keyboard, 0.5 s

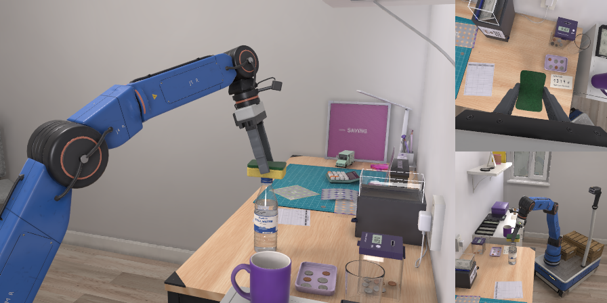R 103 295 1143, 29 95 -8, -27 0 -96, 58. Camera 536, 0 22 98, 100 0 0

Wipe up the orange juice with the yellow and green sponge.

> f1 s1 x1
